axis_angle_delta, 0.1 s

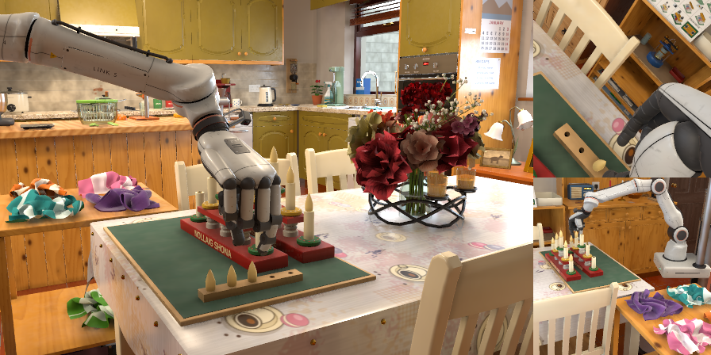R 739 -15 873, -2 1 -100, 62 -78 -1, 24, tips 21 35 177, 22 98 178, 9 62 105, -14 57 94, -30 56 85. Camera 695 -863 1136, 8 98 -18, 100 -9 -1

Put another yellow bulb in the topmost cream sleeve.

position: 0.0 -0.1 -0.6; rotation: -0.82 -0.55 -0.18 0.4; gripper: 2.4; thumb: 0.0 0.0 0.0; index: 0.0 0.0 0.0; middle: 0.0 0.0 0.0; ring: 0.0 0.0 -0.1; little: 0.1 0.0 0.0
